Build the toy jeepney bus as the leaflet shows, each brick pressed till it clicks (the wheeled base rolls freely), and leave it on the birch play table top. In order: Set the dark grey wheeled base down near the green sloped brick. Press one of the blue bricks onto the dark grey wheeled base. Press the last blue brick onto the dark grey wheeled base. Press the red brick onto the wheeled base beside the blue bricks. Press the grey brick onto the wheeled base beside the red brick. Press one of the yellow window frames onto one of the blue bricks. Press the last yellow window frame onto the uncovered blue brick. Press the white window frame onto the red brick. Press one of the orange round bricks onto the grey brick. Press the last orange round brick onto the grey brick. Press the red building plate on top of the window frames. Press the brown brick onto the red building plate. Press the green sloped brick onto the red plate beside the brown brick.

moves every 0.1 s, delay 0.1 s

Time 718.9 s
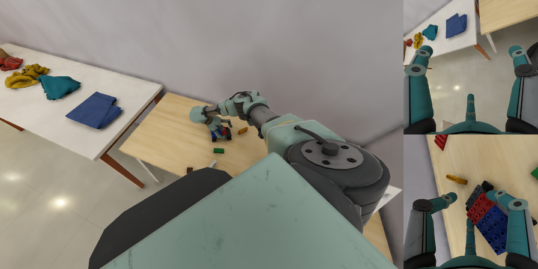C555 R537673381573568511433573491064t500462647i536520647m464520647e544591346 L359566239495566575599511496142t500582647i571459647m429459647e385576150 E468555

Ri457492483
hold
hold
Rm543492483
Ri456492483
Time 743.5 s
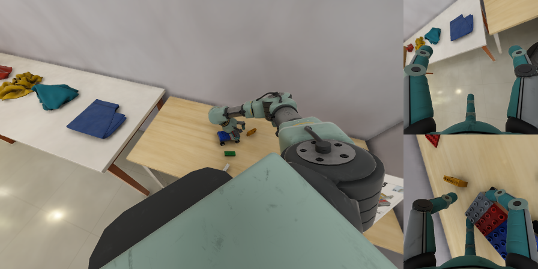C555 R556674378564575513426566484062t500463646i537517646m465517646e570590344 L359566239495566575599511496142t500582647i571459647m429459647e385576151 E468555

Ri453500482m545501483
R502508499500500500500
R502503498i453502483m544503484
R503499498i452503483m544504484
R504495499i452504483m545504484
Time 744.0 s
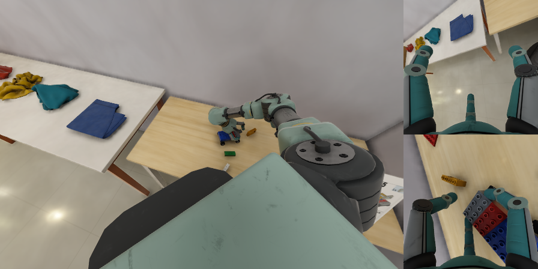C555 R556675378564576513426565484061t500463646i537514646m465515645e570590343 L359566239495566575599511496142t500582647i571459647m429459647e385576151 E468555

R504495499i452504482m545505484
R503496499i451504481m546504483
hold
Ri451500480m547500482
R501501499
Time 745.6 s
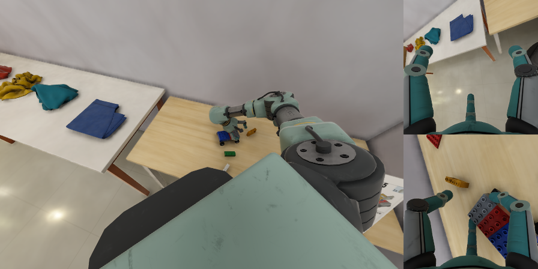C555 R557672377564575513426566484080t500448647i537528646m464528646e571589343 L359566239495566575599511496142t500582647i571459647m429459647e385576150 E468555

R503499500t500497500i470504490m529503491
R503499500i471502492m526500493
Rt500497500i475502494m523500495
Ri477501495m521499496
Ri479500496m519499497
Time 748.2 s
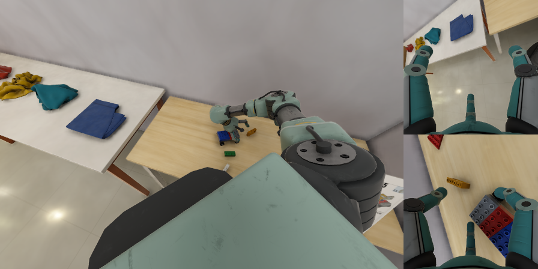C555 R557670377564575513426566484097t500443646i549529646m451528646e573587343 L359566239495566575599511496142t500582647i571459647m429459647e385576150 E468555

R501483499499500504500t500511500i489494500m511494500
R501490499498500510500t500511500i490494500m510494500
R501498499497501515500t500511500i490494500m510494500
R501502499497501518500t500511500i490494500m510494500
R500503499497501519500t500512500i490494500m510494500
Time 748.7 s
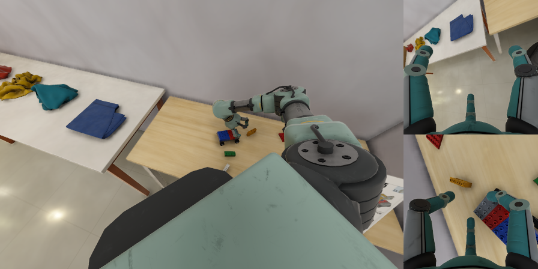C555 R557666377555583511419556483061t500462647i533520646m466519646e581582342 L359566239495566575599511496142t500582647i571459647m429459647e385576150 E468555

R499503500496500519500t500512500i490494500m510494500
R500503499496500519500t500512500i490494500m510494500
R500503499496500519500t500511500i490494500m510494500
R500502499498500516500t500504498i495497498m505497498
R500500500499500510500t500512495i484491493m516491493
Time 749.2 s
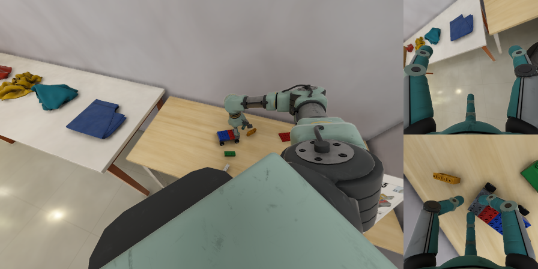C555 R556669377529595505406530481027t500479647i519511647m481511647e590579337 L359566239495566575599511496142t500582647i571459647m429459647e384576150 E468555

Rt500502499i498499499m502499499
Rt500510497i489493495m511494495
Rt500496503i505503504m495503504
Rt500502500i496497499m504497499
R500501499t500497502i503502502m498501502
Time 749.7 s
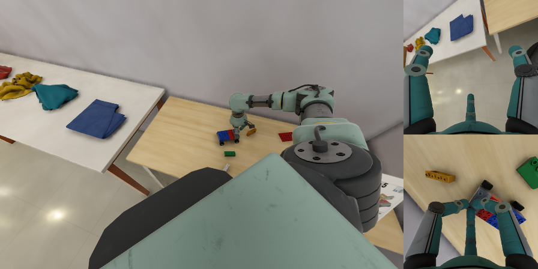C555 R556669377524597505405524481011t500486645i511507644m488507644e592579337 L359566239495566575599511496142t500582647i571459647m429459647e384576150 E468555

R499505498500501500500t500497501i504502502m496502502
R498508498t500496502
R498508498
R500507499
R501507499
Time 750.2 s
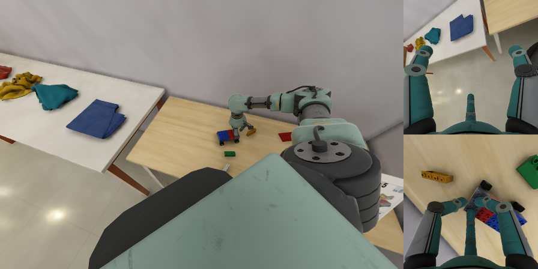C555 R555672377524597505405524482020t500482647i516509646m484509646e590580337 L359566239495566575599511496142t500582647i571459647m429459647e384576150 E468555

R501507499
R500508499
R501510499i500502501
R501512499i500504502m499504502
R502513499
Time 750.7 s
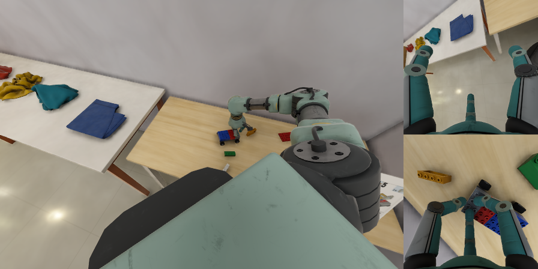C555 R555673378524597505405524482017t500482647i515505645m485505645e590582338 L359566239495566575599511496142t500582647i571459647m429459647e385576151 E468555

R502515499i502507503m498507503
R502518499i503508504m497508504
R503520498i503509505m496509505
R503520498i503514506m494511506
Ri503517507m494516507
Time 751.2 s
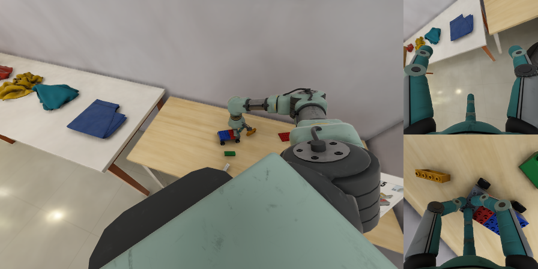C555 R555674379523597506405524482015t500482647i515499642m487499642e589583339 L359566240495566575599511496142t500582647i571459647m429459647e385576152 E468555

R503516498i504519508m493518508
R504510498i504521508m492520508
R504506498i505522508m492521508
R504503498i506521507m490520507
R504501498i507519506m490518506
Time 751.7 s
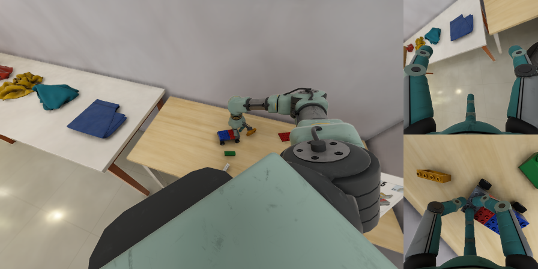C555 R555673378523597505405524482017t500482647i514508646m487508646e590581338 L359566240495566575599511496142t500582647i571459647m429459647e385575152 E468555

R504500498
R504499498i507512504m490512504
R504497499i507509503m491508503
R504493499i507505502m492504502
R503489499i506501502m494500502
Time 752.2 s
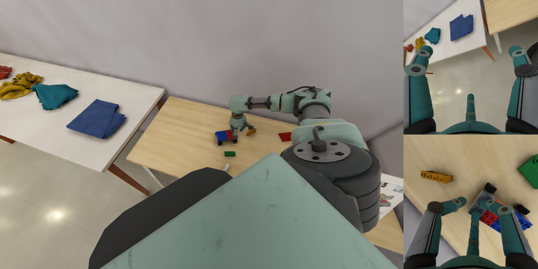C555 R556671377523597505405524482034t500481647i516523649m483523649e591580337 L358566239495566575599511496142t500582647i571459647m429459647e384576150 E468555

R502485499t500493500i509501500m490500500
R500483498i505493498m495493498
R499485499i502490497m499491497
Ri499491497m502492497
R500496499m503495498
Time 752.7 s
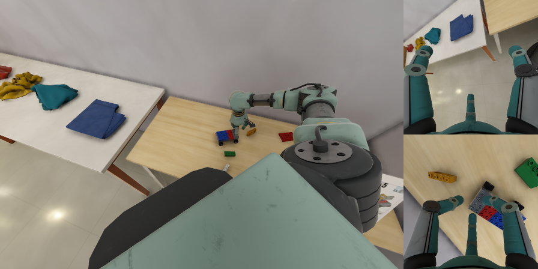C555 R556665377524597505405524482040t500475647i524516648m475516648e593577336 L359566239495566575599511496142t500582647i571459647m429459647e384576150 E468555

Ri499498499m502498499
hold
hold
B497498503
B488490511
B476480523
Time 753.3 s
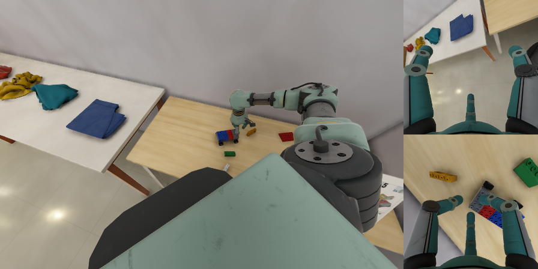C556 R556665376524597504405524482036t500475647i523513647m477513647e595577336 L359566239495566575599511496142t500582647i571459647m429459647e387576148 E468555

B466471532
B461466537
B460465538
B463469535
B472476527
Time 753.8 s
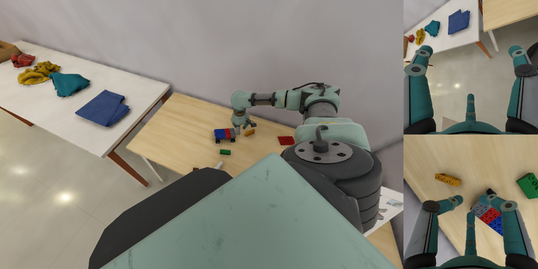C555 R556665377523597505405524482036t500475647i523513647m477513647e592577338 L359565239495566575599512496142t500582647i571459647m429459647e386576149 E468555

B484487516
hold
hold
hold
hold
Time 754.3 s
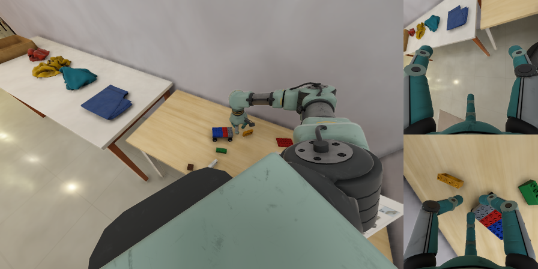C556 R556665376524597504405524482036t500475647i523513647m477513647e594577336 L358567239495566575599511496142t500582647i571459647m429459647e385575149 E468555

hold
hold
hold
hold
hold
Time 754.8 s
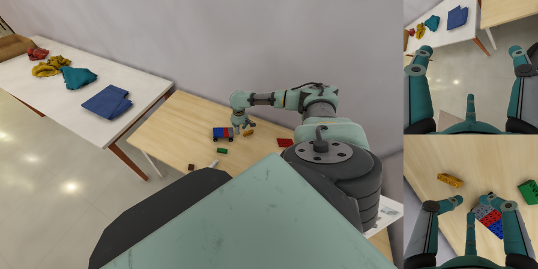C555 R555665377523597505405524482036t500475647i523513647m477513647e592577337 L358566239495566575599512496142t500582647i571459647m429459647e384576150 E468555

hold
hold
hold
R504494499500504500500t500497500i502501500m498501500
R506489499500508500500t500489500i509505500m491505500
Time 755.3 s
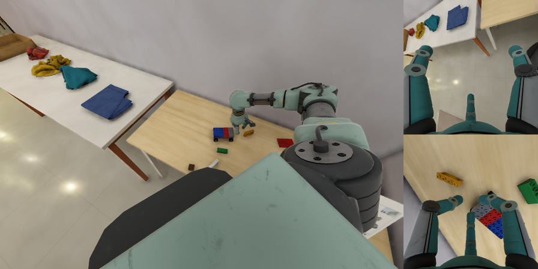C555 R556665376524597504405524483037t500474647i523513647m477513647e593577336 L359566239495566575599511496142t500582647i571459647m429459647e384576150 E468555

R509488500500515500500t500481500i516509500m484509500
R510491499500519500500t500476500i521512500m479512500
R512495499500522500500
R513497499500523500500
R514499499500523500500
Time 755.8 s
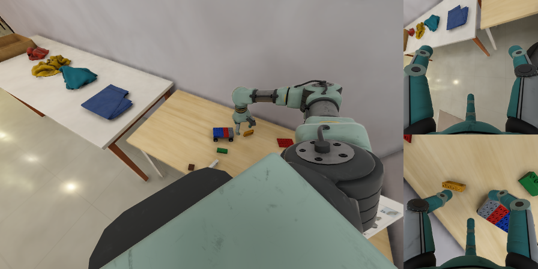C555 R560662376524597498403524506085t500449647i543525647m457525647e595575336 L359566239495566575599511496142t500582647i571459647m429459647e384576150 E468555

R513500499500523500500
R513501499500523500500
R513501499500523500500
R513501499500523500500
R513502499500523500500
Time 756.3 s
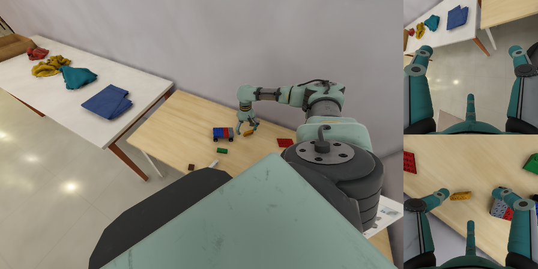C555 R566662376522597489413524542089t500447647i545526647m455526647e596574336 L359566239495566575599511496142t500582647i571459647m429459647e384576150 E468555

R512503499500523500500
R513503499500523500500
R513504499500523500500
R513504499500523500500
R512505499501523500500
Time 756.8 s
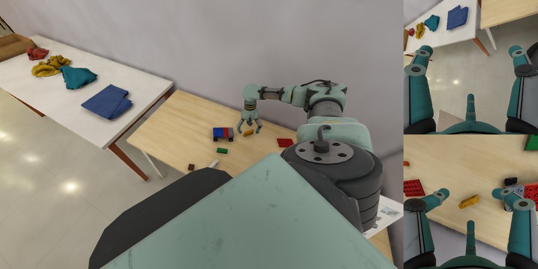C555 R571664376517597482433525570089t500447647i545526647m455526647e596574335 L359566239495566575599511496142t500582647i571459647m429459647e384576150 E468555

R511505499501523500500
R511506499500522500500
R510508498500522500500
R509510499500519500500
R507512499500515500500
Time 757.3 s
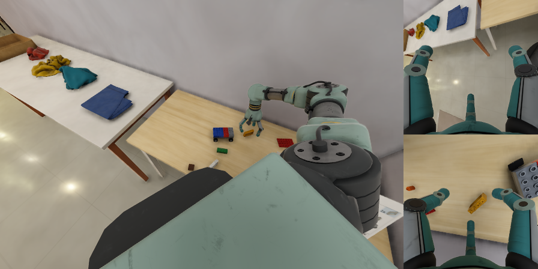C555 R575667375511597478458524587089t500447647i545526647m455526647e597575334 L359566239495566575599511496142t500582647i571459647m429459647e384576150 E468555

R505509499
hold
hold
hold
hold
hold
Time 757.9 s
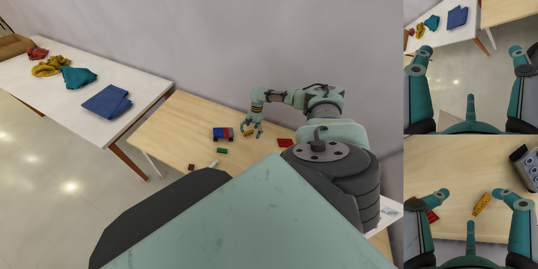C555 R576671375509597477467524591089t500447647i545526647m455526647e596577334 L359566239495566575599511496142t500582647i571459647m429459647e384576150 E468555

R502505501
R505512502
R505520502
R505524501
R503523500
R502518500
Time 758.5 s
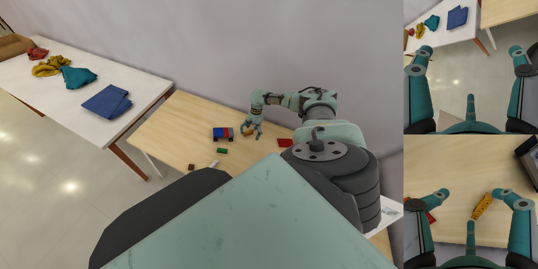C555 R578679376509597477466525591089t500447647i545526647m455526647e592582335 L359566239495566575599511496142t500582647i571459647m429459647e384576150 E468555

R501511500
R500505500
hold
R500500499
hold
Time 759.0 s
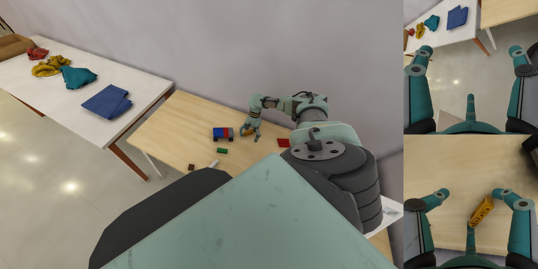C555 R578682376509597477466525591089t500447647i545526647m455526647e590584335 L359566239495566575599511496142t500582647i571459647m429459647e384576150 E468555

Rt500508500i493496500m507496500
Rt500512500i490494500m510494500
Rt500511500i490494500m510494500
Rt500503499i496498499m504498499
Rt500509498i486492497m514492497
Rt500519494i473486491m527486491
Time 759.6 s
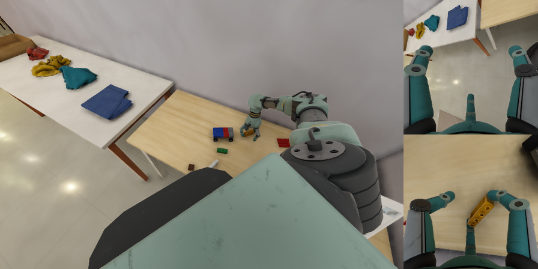C555 R578682376509597477466525591070t500458647i538521647m462521647e590584335 L359566239495566575599511496142t500582647i571459647m429459647e384576150 E468555

Rt500526491i464481484m536481484
Rt500518493i467485486m533485486
R501497499t500487505i497504501m502504501
R501494499i497508503m503508503
R500489499i496510502m504510502
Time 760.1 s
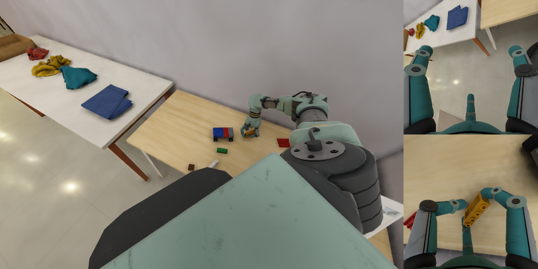C555 R578682376509597477466525591059t500468645i538513646m462513646e591584335 L359566239495566575599511496142t500582647i571459647m429459647e384576150 E468555

R500483499i495506501m506506501
R500478499i493506500m508505500
R501475500i491505499m509505499
R500479499i490503499m510503499
R500487499i489501498m511501498
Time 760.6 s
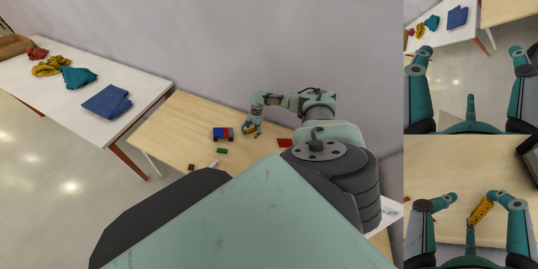C555 R578673376509597477466524591068t500463647i538523648m463523648e595579334 L359566239495566575599511496142t500582647i571459647m429459647e384576150 E468555

R500494499i488499498m512499498
Ri487497498m512498498
Ri486496497m513497497
Ri485495497m514496497
R495493500i484495497m515495497
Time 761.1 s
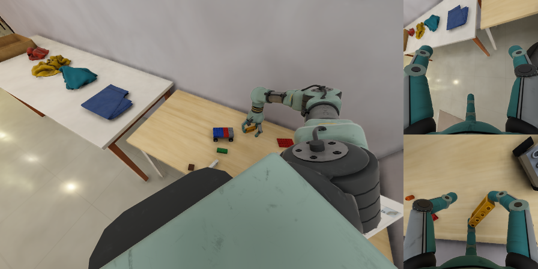C555 R578672376509597477466524591067t500463647i537523648m463523648e595578334 L359566239495566575599511496142t500582647i571459647m429459647e384576150 E468555

R485484500500502500500i483495496m516495496
R471476501500505500500i483495496m517495496
R456474502500508500500i482495496m518495496
R445475503500510500500i481495496m518495496e482494514 L500499499
R439478503500511500500i480495495m519495496e476496517
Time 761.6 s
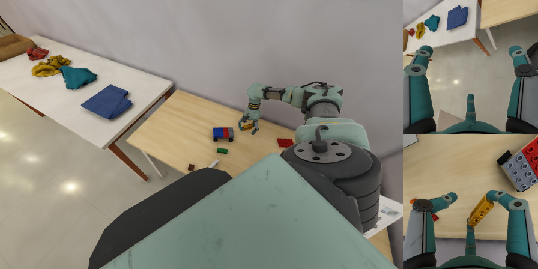C555 R567665377507597477472524593065t500463647i537520647m463520647e593575337 L358566239495566575599512496142t500582647i571459647m429459647e384576150 E468555

R438482503499511500500m520495496
R438486503499511500500i479495495m521495495
R437492503499511501500i479496495m522495495
R438500503499511500500i478496495m523495495
R447511502499509500500i477496494m524495494
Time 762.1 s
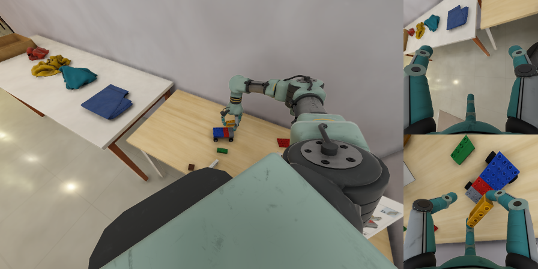C555 R539659379503597475488525596064t500463647i537519647m463519647e579576344 L359566239495566575599511496142t500582647i571459647m429459647e384576150 E468555

R462521501500507500500i476496494
R479523500500505500500m525496494
R492515499i475496494m526496494
Ri474496493m527496493
R501500499501500501500
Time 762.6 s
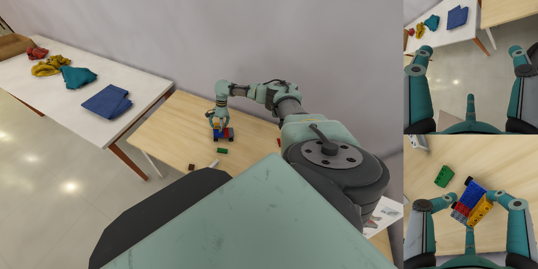C555 R526666379501596474497526596064t500463647i537519647m463519647e569582346 L359566239495566575599511496142t500582647i571459647m429459647e385576150 E468555

Ri473496493m528496493
Ri472496493m529496492
Ri471496492m530496492
R501500501502500500500
R501502503506500499500i470495492m531496491
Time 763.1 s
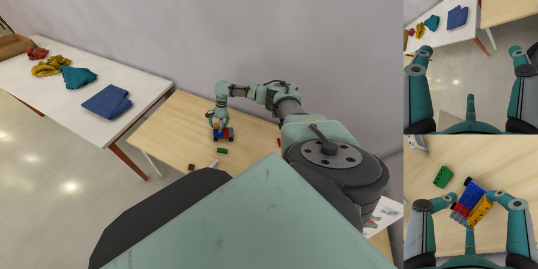C555 R526666379501597474497526597064t500463647i537519647m463519647e570582346 L359566239495566575599511496142t500582647i571459647m429459647e385576150 E468555

R501504503507501499500i469495492m532496491
R501504501i469495491
R501503500i468495491m533495490
R501502500i467495490
R501502500m534495489
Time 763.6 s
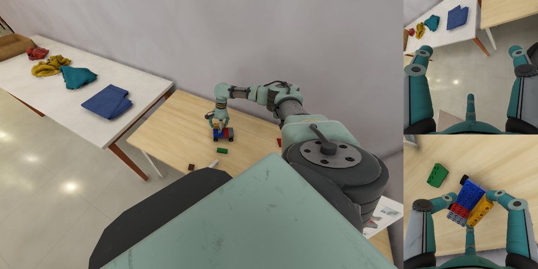C555 R526668380501598481498519598064t500463647i537519647m463519647e571582346 L359566239495566575599511496142t500582647i571459647m429459647e384576150 E468555

R501502500i466495490m535495489
Ri465495489
Rm536495488
Ri464495488m537495488
Ri463495488
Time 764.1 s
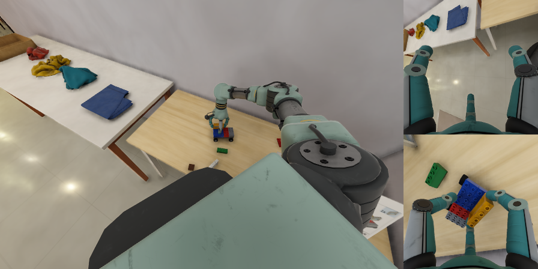C555 R526669381501598481498519598064t500463647i537519647m464519647e570583346 L359566239495566575599511496142t500582647i571459647m429459647e385576150 E468555

Rm538495487
Ri462495487
R501501499m539495486
R501503499i461495487
R501506499i460495486m540494486
R501508499
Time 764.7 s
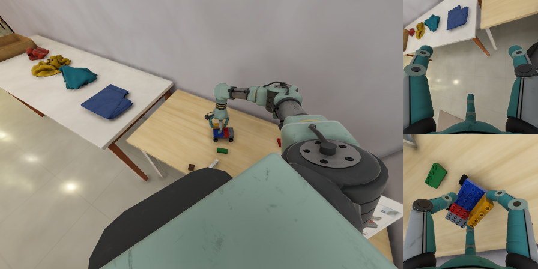C555 R526670381501598481498519598064t500463647i537519647m464519647e570583346 L359566239495566575599511496142t500582647i571459647m429459647e385576150 E468555

R501509499i459495485m541495485
R501510499m542495485
R502511499i458495485
R503513499m543495484
R503513498i457496485
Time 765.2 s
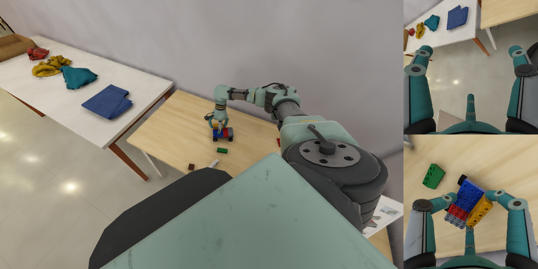C555 R526671382501598482498518598062t500463647i536517646m464517646e569584346 L359566239495566575599511496142t500582647i571459647m429459647e385576151 E468555

R504513498m544497484
R504511498i456497485
R504507497i456498485m544498485
R504503497m544499485
R504500497i455499485m544499485
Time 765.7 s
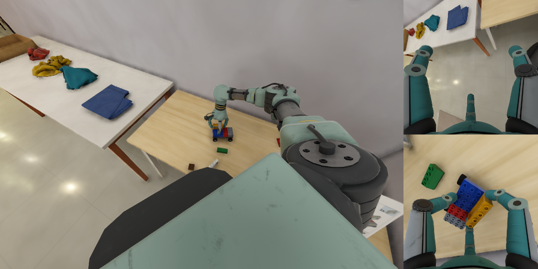C555 R526671382501598482498518598062t500463647i536517646m464517646e570584346 L359566239495566575599511496142t500582647i571459647m429459647e384575151 E468555

R503498497m544499485
Ri455499484m545499484
Ri455499484
Ri455498483m545498483
hold
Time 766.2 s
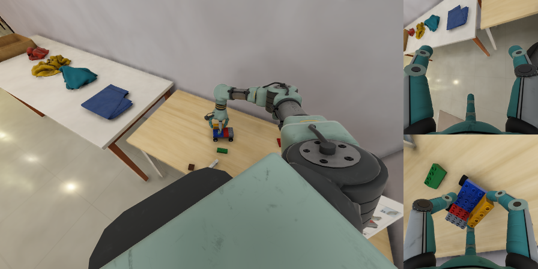C555 R526670381501598481498519598065t500463647i536521647m464521647e570583346 L359566239495566575599511496142t500582647i571459647m429459647e384576150 E468555

hold
Ri454496482m546496482
hold
R502501499t500490500i461501486m539501486
Rt500483500i468506490m532506490
R502500498i469507490m531507490
R502501497i471507491m529506491
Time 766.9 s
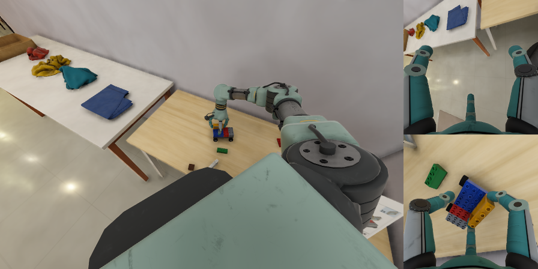C555 R526670380501598481498519598075t500451647i536524647m463525647e571583346 L359566239495566575599511496142t500582647i571459647m429459647e384576150 E468555

Ri473505492m528504492
R502502498i474505492m527504492
R502501498t500497500i477505494m523505494
Ri479505496m521504495
Ri481503497m519503496
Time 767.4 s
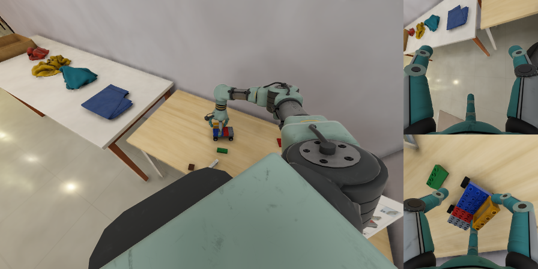C555 R526670379501598481498519598086t500445647i537532645m463532645e571583346 L359566239495566575599511496142t500582647i571459647m429459647e384576150 E468555

Ri483502498m517501497
Ri485502498m515501498
Ri487501499m513501499
Ri489501499m511500499
Ri491501500m509500500
Ri493500500m507500500
Ri495500501m505499501
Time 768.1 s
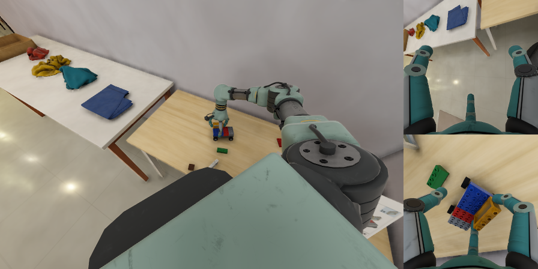C555 R526669379501598481498519598088t500443647i538533646m462533646e571583345 L359566239495566575599511496142t500582647i571459647m429459647e384576150 E468555

Ri497500501m504499501
Ri499500501m502499501
Ri500500501m500499501
Ri502500500m498500500
Ri503500500m496500500
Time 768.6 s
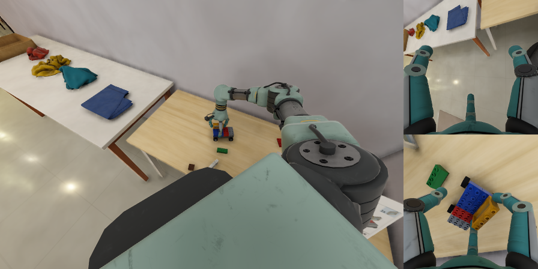C555 R526670379501598481498519598089t500443647i540532647m461531647e571583345 L359566239495566575599511496142t500582647i571459647m429459647e384576150 E468555

Ri505500500m495500500
Ri508497500m491497500
Ri508497500
Rm494498499
Ri503499499
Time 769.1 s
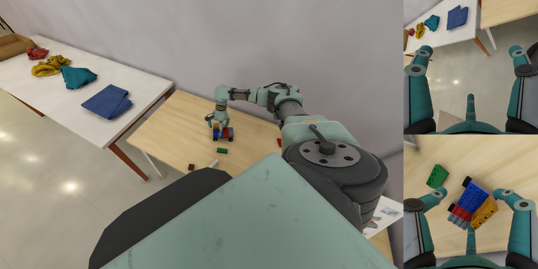C555 R526670379501598481498519598097t500443647i548529647m452528647e571583345 L359566239495566575599511496142t500582647i571459647m429459647e384576150 E468555

R501494500
R501486500
R501476499
R501470499
R501473499
